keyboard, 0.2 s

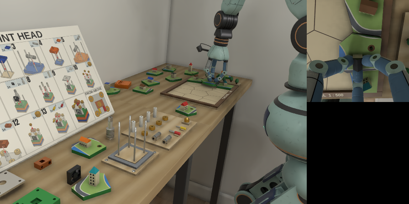R 288 340 1211, -6 100 2, 88 4 48, 14, tips 0 -16 146, 13 7 146, -12 7 146. Base. Camera 380, 2 36 93, 100 -7 0

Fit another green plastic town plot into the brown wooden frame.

> f4 w1 x14
